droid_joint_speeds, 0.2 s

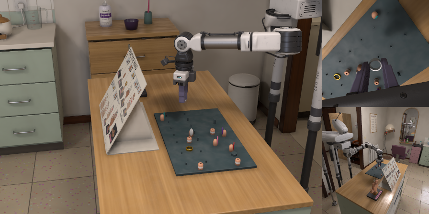R joints -66 104 92 105 -103 -84 1, 721 111 133, 0 0 -100, -64 -77 -1, 24. Torso joints 668. Base. Camera 1308 1527 825, -30 -85 -43, -94 33 0

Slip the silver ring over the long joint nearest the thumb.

[0.39, 0.10, -0.17, 0.19, -0.14, -0.09, 0.00, 1.00, 0.005, 0.000, 0.000, 0.00]
